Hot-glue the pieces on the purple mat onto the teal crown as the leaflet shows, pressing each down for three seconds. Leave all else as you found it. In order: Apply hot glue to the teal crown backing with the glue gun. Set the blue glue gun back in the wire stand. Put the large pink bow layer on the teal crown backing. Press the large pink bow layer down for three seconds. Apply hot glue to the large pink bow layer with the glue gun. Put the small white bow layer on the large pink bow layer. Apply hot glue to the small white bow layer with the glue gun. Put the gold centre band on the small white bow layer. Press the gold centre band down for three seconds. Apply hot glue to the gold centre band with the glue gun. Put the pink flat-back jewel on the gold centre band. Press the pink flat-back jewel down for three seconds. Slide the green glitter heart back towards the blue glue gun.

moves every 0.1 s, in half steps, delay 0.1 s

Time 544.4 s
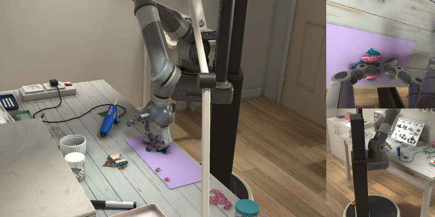C523 R497676585489598515442481579014t500480658i530624657m500518660r470624657e482550652

Rt500497502
Rt500496502
hold
hold
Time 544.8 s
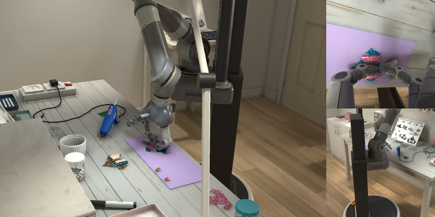C523 R497676585489598515442481579015t500480658i530624657m500518660r470624657e482550652

hold
hold
hold
Rt500497502
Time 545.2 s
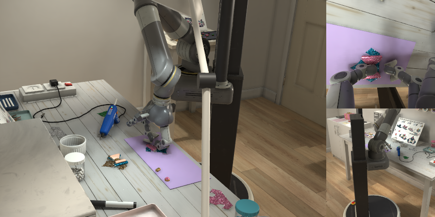C523 R497676585489598515442481579015t500479658i530624657m500518660r470624657e482550652

hold
hold
hold
hold
